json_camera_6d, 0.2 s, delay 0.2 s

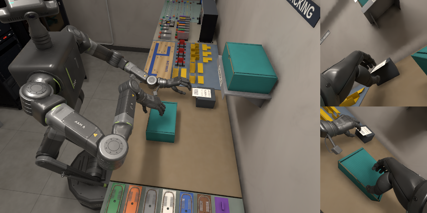R -39 21 1006, -3 62 78, 99 -10 13, 57, tips 15 13 124, 21 83 125, 4 86 125, -12 85 121, -27 87 109. L 166 -99 1205, 80 48 36, -59 50 63, 34, tips 15 -22 125, 21 -71 125, 4 -72 125, -12 -72 122, -27 -74 109. Base. Camera 1733, 2 -69 -72
{"right": {"position": [-0.039, 0.021, 1.006], "rotation": [-0.160, -0.778, 0.608, 0.986, -0.105, 0.126], "gripper": 0.057, "thumb": [0.015, 0.013, 0.124], "index": [0.021, 0.083, 0.125], "middle": [0.004, 0.086, 0.125], "ring": [-0.012, 0.085, 0.121], "little": [-0.027, 0.087, 0.109]}, "left": {"position": [0.166, -0.099, 1.205], "rotation": [-0.125, 0.720, -0.683, -0.589, 0.500, 0.635], "gripper": 0.034, "thumb": [0.015, -0.022, 0.125], "index": [0.021, -0.071, 0.125], "middle": [0.004, -0.072, 0.125], "ring": [-0.012, -0.072, 0.122], "little": [-0.027, -0.074, 0.109]}, "base": [0.000, 0.000, 0.000]}

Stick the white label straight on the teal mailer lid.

{"right": {"position": [-0.012, 0.063, 0.943], "rotation": [-0.518, -0.769, 0.376, 0.838, -0.368, 0.402], "gripper": 0.056, "thumb": [0.015, 0.012, 0.124], "index": [0.021, 0.082, 0.125], "middle": [0.004, 0.082, 0.125], "ring": [-0.012, 0.083, 0.121], "little": [-0.027, 0.085, 0.109]}, "left": {"position": [0.166, -0.098, 1.204], "rotation": [-0.124, 0.720, -0.683, -0.590, 0.500, 0.634], "gripper": 0.034, "thumb": [0.015, -0.022, 0.125], "index": [0.021, -0.071, 0.125], "middle": [0.004, -0.071, 0.125], "ring": [-0.012, -0.072, 0.122], "little": [-0.028, -0.074, 0.109]}, "base": [0.000, 0.000, 0.000]}
